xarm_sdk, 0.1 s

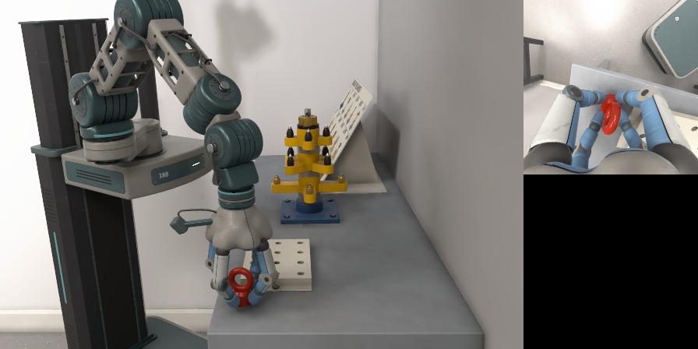R 577 -220 29, 0 0 -100, -7 100 0, 29, tips 0 -24 157, 24 0 157, 0 23 157, -23 0 157. Base. Camera 1111 -841 482, -59 76 -29, 80 60 -4
arm.set_servo_cartesian([576.7, -220.5, 28.5, -180.0, -0.1, -176.1])
arm.set_gripper_position(151)
arm.move_thumb(0.0, -24.5, 156.6)
arm.move_index(24.4, 0.0, 157.3)
arm.move_middle(0.0, 23.1, 157.1)
arm.move_ring(-23.1, 0.0, 156.7)
base.move(0.0, 0.0, 0.0)

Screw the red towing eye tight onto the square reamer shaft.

arm.set_servo_cartesian([572.6, -200.6, 55.6, -180.0, -0.1, -169.1])
arm.set_gripper_position(72)
arm.move_thumb(0.0, -13.0, 151.6)
arm.move_index(4.9, 0.0, 147.9)
arm.move_middle(0.0, 5.1, 148.0)
arm.move_ring(-5.6, 0.0, 148.2)
